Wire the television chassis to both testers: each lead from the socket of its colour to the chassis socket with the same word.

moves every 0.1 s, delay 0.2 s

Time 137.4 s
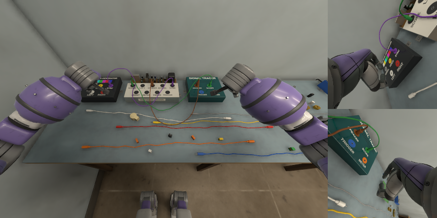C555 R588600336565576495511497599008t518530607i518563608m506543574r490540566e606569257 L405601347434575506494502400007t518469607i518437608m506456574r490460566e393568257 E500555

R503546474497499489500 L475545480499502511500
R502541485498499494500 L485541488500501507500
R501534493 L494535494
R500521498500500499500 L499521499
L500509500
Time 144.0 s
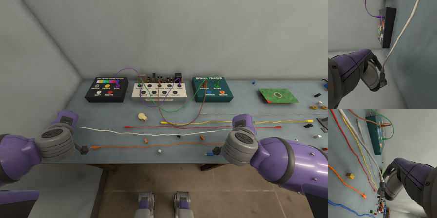C555 R589606294578562500509490599002t518534606i519557608m506544563r489543557e615566237 L394606302421561508494506400001t518465606i518443608m506455563r490457556e375544232 E500555

hold
hold
hold
hold
hold
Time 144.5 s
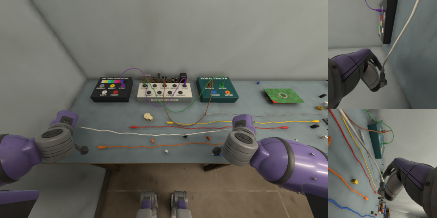C555 R589607294578562500509490599002t518534606i519557608m506544563r489543557e615566237 L393606301421561508494506400001t518465606i518443608m506455563r490457556e376544232 E500555

hold
hold
hold
hold
hold
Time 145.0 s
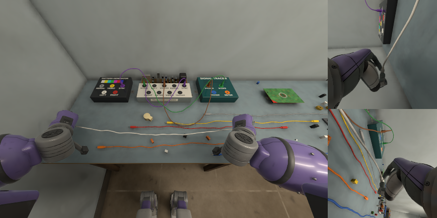C555 R589606294578562500509490599002t518534606i519557608m506544563r489543557e615566237 L393606301421561508494506400001t518465606i518443608m506455563r490457556e376544232 E500555

hold
hold
hold
hold
R499499502500500501500 L499499502500499499500
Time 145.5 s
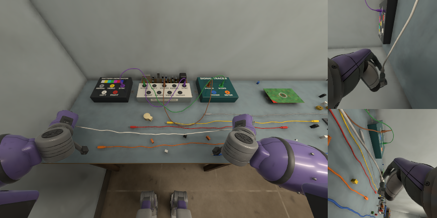C555 R589606294578562500509490599002t518534606i519557608m506544563r489543557e616566237 L393606301421561508494506400001t518465606i518443608m506455563r490457556e376544232 E500555

R493495511500500504500 L497494511498495495500
R487489523500500508500 L494488522497491491500
R480484535500501512500 L491482534495486486500i501505498
R476481542500501514500 L489479541494484482500
R474481545501501516500 L490479544495484480500
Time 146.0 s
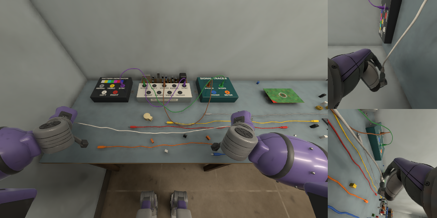C555 R586604300573568499510490599002t518534606i519557608m506544563r489543557e613568242 L392604307426568500503503400001t518465606i518443608m506455563r490457556e376546235 E500555

R473483546501501518500e479509533 L490481544497486480500i501504498
R473487546501501519500i501495497e478507532 L491486542499489480500
R472490546501501520500t500505498i501494497 L491490542502493480500
R471495546501501521500t500506497i501493496 L492496541505497480500t500495498i501505498
R470499545501501522500t500507497i501492496m500501500r500500499 L492501540508499481500t500494498i501506497
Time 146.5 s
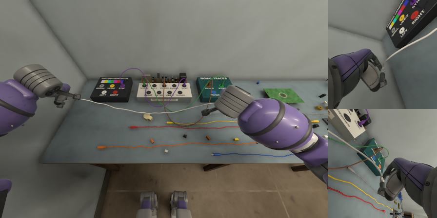C555 R570596325547588498515494599002t518534606i519557608m506544563r489543557e602573258 L388595330460589479526490404001t518466606i519443608m506455563r490457556e382555248 E500555

R471504543501501522500t501508496i502491495 L493507538511501482500t500493497
R472510541501501523500t501509495 L495512536512503482500t501492497i501507496
R475522536502501522500 L496523531512503482500t501491496i501508495r500500499
R480534527502500520500 L498535523510503483500t501491495i502509494
R487545516502500516500e494515487 L500546513507502486500i502509495
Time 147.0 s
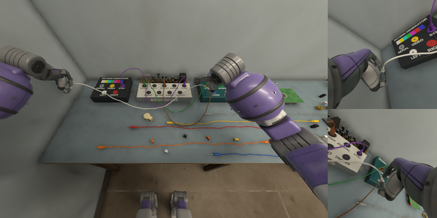C555 R554600347510600499519499598002t518535606i519557608m506545563r489543556e589578268 L387600350493600495522497403001t517465606i519443608m506455563r490457556e388561255 E500555

R493548506503500512500 L502548505504500490500
R494547500502500509500 L505547500503500493500
R493539499502500505500 L508538499502500496500
R490526499501500499500t500508496i501492495r500501500 L511525499500500500500t500494497i499507496
R488512499499500495500t500505498i500495497m500500499 L513511499499500505500t500496499i499504498
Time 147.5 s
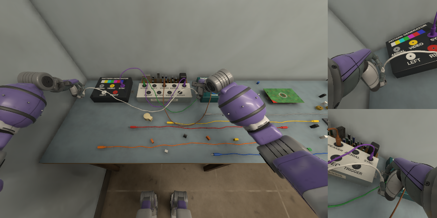C555 R548621352489599502519500598002t518535606i519557608m506545563r489543556e585585262 L389622354511599502520500402001t518465606i520443608m506455563r490457555e393570255 E500555

R489503500499500493500t500504498 L511503500499500507500
R491503500499500493500 L509503500499500507500r500500501
R494502499t501505498i501494497 Lt502496498i501505497
Rt502506498i501493496m500500501 Lt502495497i501506496
Rt502507497i501492495 Lt502494497i501507496
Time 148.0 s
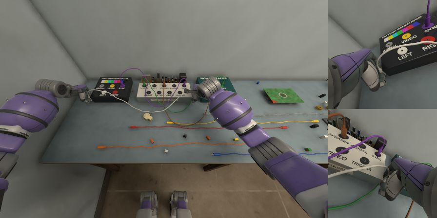C555 R544625352498600501519500598002t516535606i518557608m506545562r489544556e581587264 L393625354502600501520500402001t516465606i518442608m506455563r490457556e395572255 E500555

Rt503508497i502491495 Lt502493497i502508496
Rt502509496i502490494 Lt502492496i502509495r500500499
Rt503509496
R498500498t503510495i503489493 L501499499t503490495i502511494
R505495493t503514493i503485491 L495494494t503486492i503514491
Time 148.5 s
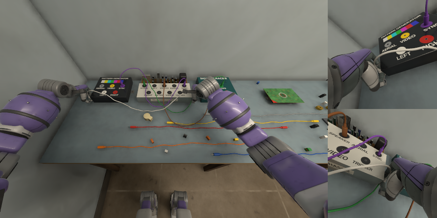C555 R544625352498600500519500598002t516535606i518557608m506545563r489544556e581587264 L393625354502600501521500402001t517465606i519443608m506455563r490457556e395572255 E500555

R512487487t503514492i502485490 L487487487t503485492i502515490e485488488
R508470482501497500500t503514492i499484490 L487470483t502486492i502514491
R503454482500496500500t503511494i500487492m500500499 L493454483500499500500t501491496i502510495m500499499
R497445484500496500500t503512494i502487492e514485507 L500445484501498500500t501492496i501508495
R494443485501495500500t502514493i502486491 L502443484t501491495i502510494
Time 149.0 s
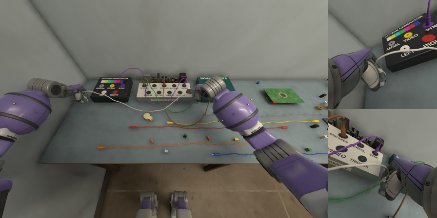C555 R547617347498600501517499599001t517535606i519557608m506545563r489544556e587585261 L389617349502600501520501402001t518465606i518443608m506455563r490457555e388565249 E500555

R484447482502494500500t503515491i500485489 L502447482502499499500t501489494i502511493
R473454480502494501500 L502454480503499499500t502487493i503513492
R460468481503494501500 L501469481504498499500t502486492i503514491
R449480482505494500500i503485490 L501480482505498499500t502485491i503515490
R443491483505494500500t502514492i503486491 L500492482505498498500t502486492i503514491
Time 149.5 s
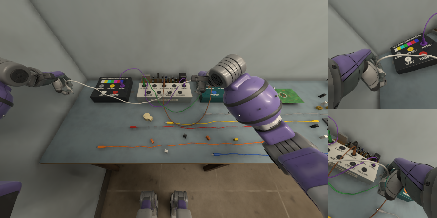C555 R539591338497600504508496600001t518535606i519557608m506545562r489544556e586580268 L390591340502600505523505403001t518465606i518443608m506454562r490457555e379551239 E500555

R441496483506494500500t501510495i502490494 L502496483506499498500t501491495i501510494e492474478
R443499484506494500500i502489494 L506499486506500499500t501493497i501508496e497493479
R443499485505494500500t501507497i502492496e465505511 L505500486505499499500e502514479
R442499485505494501500i501492495e462503511 L502500484505498499500e506527476
R443499486505495501500t501508496e462503508 L500500484506498499500e509529476
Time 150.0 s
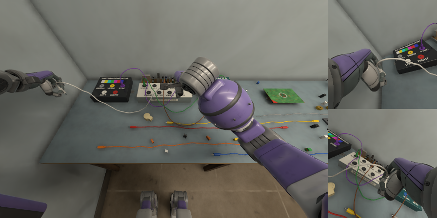C555 R510588330496599514497486599002t518535606i519557608m506545562r489544556e569584274 L392587332504599516525514404001t518465606i518443608m506454562r490457555e376545227 E500555

R443499490505494501500t501507496e460501508 L504500487505498500500
R445499498505494500500e461497508 L508500493504498500500
R462501515501494500500t501509496i502491495e474493510 L515501507501499499500
R483501532498495501500t501511495i502490494e489488511 L521501520498500499500
R498502540495496501500t502513494i503488493e498487512 L521502525496499500500e491469538
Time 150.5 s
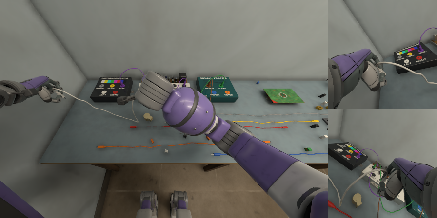C555 R481587327494597522488478597002t518534606i518556608m506545562r489544556e550583279 L394587327504597524529522407001t518465606i520443608m506454562r490457555e378554221 E500555

R505502537495498501500t502514492i503486491e501488511 L515501522495499500500t502491495i501509494e497486534
R508501532496499501500t502516491i503485490 L512501519496499500500t501489494i501511493
R510501530496499501500 L512501519496500499500
R511502533496498501500 L515502522496500499500t501493497i501507496
R514505543495498500500t502511494i502489493 L519505530494500500500
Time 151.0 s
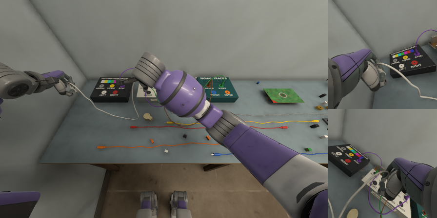C555 R481588344493599514483485597002t518535606i519556608m506545562r489544556e550577285 L403588337504598517530515406001t518465606i518443608m506454562r490457555e378551238 E500555

R515510550494498500500t501507496i500492495 L521511536494500500500
R512521550495499500500t502509496i500491494 L518521538495500500500
R507532544t502511495i497489493 L510531536
R503540536t502513494 L504539532t501491496i502509495
R501540527500500501500t502514492i500486491 L500540527t501489495i502511494
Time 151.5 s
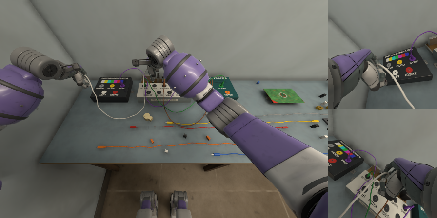C555 R487596368492600504480494598002t517535606i521556608m506545562r489544556e547570290 L412596355505600507530506405001t518465606i518443608m506454562r490457555e392565258 E500555

R500537516t503516491i499485490 L500537517t501488494i502512493
R500528508501500500500 L499528507t502486492i503513491
R500515502 L498515501t502485492i503514491
Rt503513493i502487492 L499504500t501490495i502510494
Rt502508496i501491495 Lt501493496i502508496
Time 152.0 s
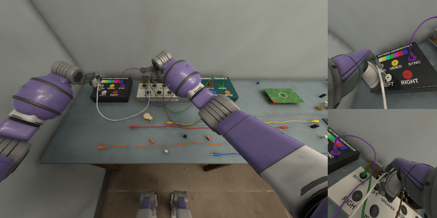C555 R488611376492600504480495598001t517535606i519557608m506545562r489544556e542569290 L412612362505600508530506405001t518465606i518443608m506454562r490457555e399571262 E500555

R500501500t502507496i501492495
hold
R500501499t502509496i502491495m500500501 Lt501491496i501509495m500501501
R500503499499500501500t502513494i502489493 L500502499t501488494i501512493
R500506500498500501500i503488493 L500504499499500501500t501487493
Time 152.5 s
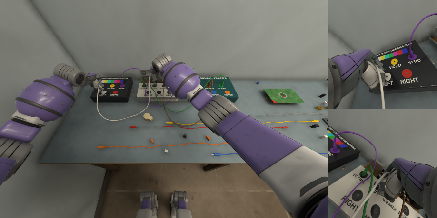C555 R487612376492600505480494598002t518534606i518556608m506545562r489544556e542570290 L412612363505600508531506405001t518465606i519443608m506455562r490457555e399572262 E500555

R500507500t502513493 L500507500
R499507500 L500508501
hold
R500504499t502514492i503486491
Rt502517490i504484489
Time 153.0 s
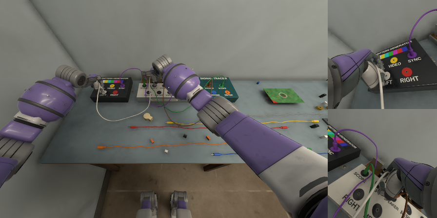C555 R487615376491600503480495598002t518535606i518556608m506545563r489544556e541570290 L412614363504600508531506405000t516465606i522444608m506455563r490457555e400572262 E500555

Rt502519489i504482488
Rt503522486i505480485
Rt503524484i505478483 L500501499
hold
Rt503526482i506476481 Lt503485492i499514491
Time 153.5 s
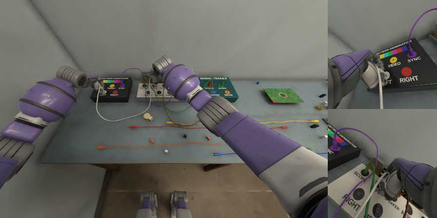C555 R487615376491600503480495598002t518535606i518557608m506545563r489544556e541570289 L412615362504600508531506405000t516464606i523443608m506455563r490457555e400572262 E500555

R500502499 L500502500t504482490i500517489
R501505499 L500505499t504480488i501519486
R501507499i506476480 L500507498t504477485i504522483
R501508499 L500508499t504475483i506524481
R500507499 L501507499t504474482i506525480
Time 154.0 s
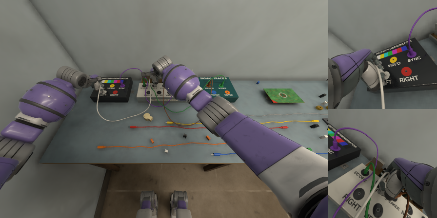C555 R488616376491600503480495598001t518535606i518557608m506545563r489544556e541570289 L412616362504600508531506405000t517464606i518443609m506455563r490457555e400573262 E500555

hold
L500506499
hold
hold
R501503499t502514492i503486491 L500503499t504477484i505522483r500500501
R501501499t499500500i500499500 L500501499t502487493i503512491m500501505r500502505
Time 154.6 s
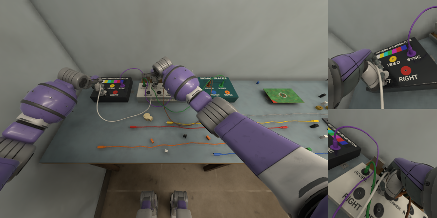C555 R487616376491599503480495598001t518535606i518557608m506545563r489544556e541570289 L412616363504600508531507405000t517464606i518443609m506455563r490457555e400573262 E500555

Rt500499500i500501500 Lt501500499i500498498m500499507r500503507
R500500499500500499500t500498500i500502500e502497502 L500499499t500506501i499493499m500501510r500501505
R499493500501500495500t500498500i500502500e501491505 L500492500498499503500t500508502i499493500r500501506
R498487501502501492500t500497501i499502500e499486508 L501486501497499506500t500508501i499494500
R498488501502501494500t500495501i499506499m500499504r500498504e499489506 L501488502t500502500i500498500r500501504
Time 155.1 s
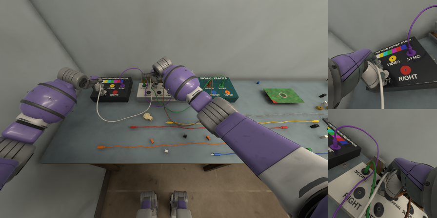C555 R488616375492600503480495598004t518534606i518559609m506545563r489544556e542569290 L412616362504600507531506405004t518467606i518438607m506456571r490459562e400573262 E500555

Rt500496500i500505500m500500506r500499505 L501495501499500502500m500500501
Rt500498499i500503499m500500506r500499505 Li500501500
Rm500500506r501499505
Rm500499505r501499505
Rt500502500i500498500m500499505r501498505 Lt500499500i500501500
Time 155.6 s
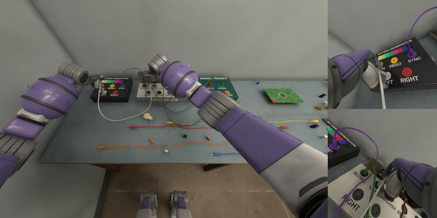C555 R487613376499600505481495598011t518529606i518564608m506545570r490542561e541567292 L412612362498600504531505405010t517471607i518435608m506457574r490460566e400572264 E500555

R501500501t499505500i500495500r500499503 L499500500t500496499i501505500
R502500502m500500501 L498501500
Rt500504500i501495500 Lt500496500i501505500
Ri500495500 L499501500i500505500
Rt500496500i500495500 Li500505500
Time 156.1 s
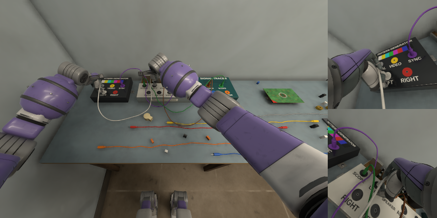C555 R488613376499600505481495598003t517534606i518560608m506544574r490540566e541566292 L412612362498600504531505405004t518467606i519440608m506457574r490460566e400571264 E500555

Rt500496500i500495500 Lt500498500i500505500
R500502500i501495500 Lt500497500i501505500
Rt500501499i500499499 L500502500t500500499i500502499
R500505499t501505498i501498498m500500499r500500499 L500505500t501496497i501505497m500500499r500500499
R500508498i500498498m500500498r500500498 L501508499m500500498r500499498
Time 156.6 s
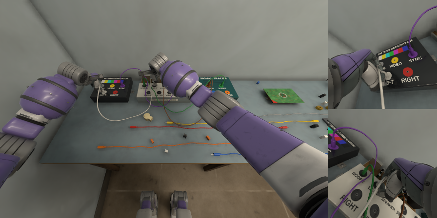C555 R488613376499600505481495598003t517531606i519553608m506544574r490540566e541566292 L412612362498600505531505405000t517466607i519445608m506457574r490460566e400571264 E500555

R501510498 L501510499m500500497
R501512498t500501500m500500498r500500498 L500512499r500499498
R502514498499500499500t500500501i500496500 L500513498t501494498i501504500r500500498
R502515498 L500514498i501505500m500500499
R502514498 L501513498t501493497i501506499m500500499
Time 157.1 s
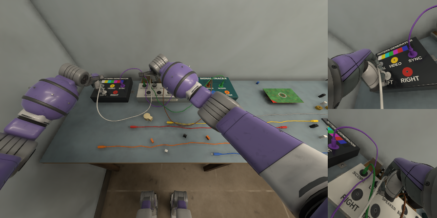C555 R488614377498600506481494598000t517535604i519555606m506544572r490540564e541567292 L412614363498600506531506405000t518466606i519445606m507457572r490459564e400572264 E500555

R502513498t501501501 L501513497
Lt501492496i501507498m500500498r500500499
hold
hold
R501508499 L501508499t501491496i500509498r500500499
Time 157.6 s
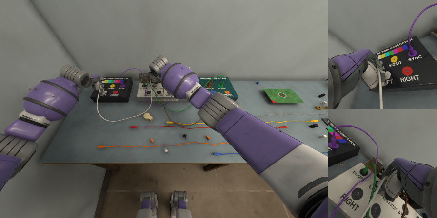C555 R488614377498600506480493598000t517536604i519555606m506544571r490540563e541568292 L412615363499600506531506405000t518465606i520445605m507457569r490459562e400573264 E500555

R500504500 L500503500
R500501500 L500500500t501489495i501510497m500500499
R500499500 L499499500
Rt501502499i501495499 L500499499t501487493i501511495r500499499
Rt501503499
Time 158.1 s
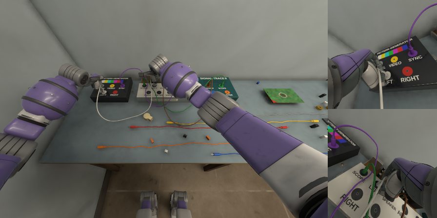C555 R488613376499600505481495598000t518535606i519554607m507544571r490540563e541567291 L412614362499600504531505405000t517465607i524446607m507457568r490459561e401572264 E500555

Rt500504498i501495498m500500499 Lt502486492i497511494m500499499
Rt500505498i501494497r500501499 Lt503485491i499513492r500500499
Rt500506498i501493497
Rt501506497m500500499 Li500514491m500500499
Rt501504498i501497498m500500501 Lt503488493i500511493m500500501r500500501
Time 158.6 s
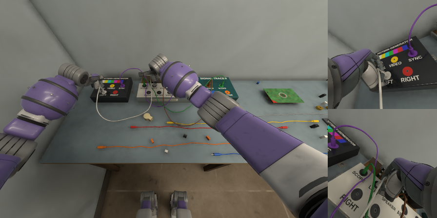C555 R488613376499600505481495598000t517535606i519553608m507544570r490541563e541567291 L412613362498600505531505405000t516465607i521446608m507456567r490458560e400572264 E500555

R500501500t500500499i499504499m500500502r500499502 Lt503496497i500502497m500501504r500501504
Rt500496501i499509500m500499503r500499503 Lt502503500i497493499m500501507r500501505
Rt500495501i498510500m500500503r500499503 Lt502505501i497491500m500500506r500501505
Rr500500502 Lt501506502i497490501
Rt500498500 Lt500503500i499496501
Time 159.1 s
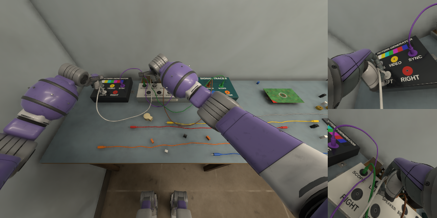C555 R488614376499600505481495598007t517531607i518562608m507543573r490540565e541567291 L412614362498600504531505405005t518468607i518439607m507457574r490460565e400572264 E500555

hold
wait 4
R501499500 L499500500
R510492502 L494497498
R520481504 L488492496
R524466504 L486484495
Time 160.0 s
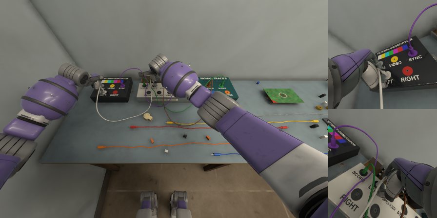C555 R490611377499600505481495598009t517530607i518564608m507544574r490540566e542567292 L410613362498600505531505405008t518470607i518436608m507456574r490460566e400572263 E500555

R523455500500500499500 L487477495e487486496
R530460492500501495500 L490470496500501501500
R542475484500502492500 L495467495501502502500
R551488479500503490500e543504493 L504470491502504504500
R553495478500503490500e543503491 L511478486502506507500
